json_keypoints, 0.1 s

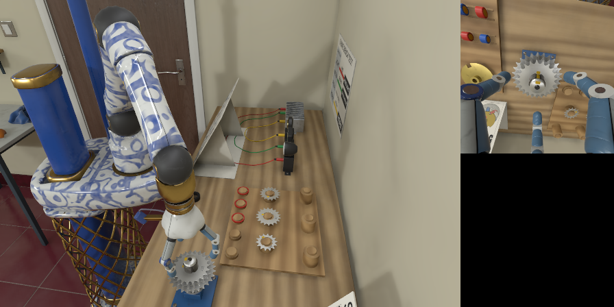R 285 -383 980, 0 0 -100, 53 85 0, 96, tips 0 -56 146, 48 28 147, -49 28 147. Base. Camera 403 -838 1553, -2 84 -55, 100 0 -3
{"arm": {"points": [284.2, -382.9, 1100.3, 253.6, -432.8, 980.4, 315.6, -334.2, 980.1], "thumb": [0.0, -56.4, 146.5], "index": [48.5, 28.2, 146.7], "middle": [-48.5, 28.4, 146.9]}, "base": [0.0, 0.0, 0.000]}

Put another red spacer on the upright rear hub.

{"arm": {"points": [292.0, -366.6, 1101.0, 265.5, -408.4, 981.2, 319.2, -326.0, 980.9], "thumb": [0.0, -45.4, 146.5], "index": [39.5, 22.2, 146.7], "middle": [-39.5, 22.4, 146.9]}, "base": [0.1, 0.0, 0.000]}
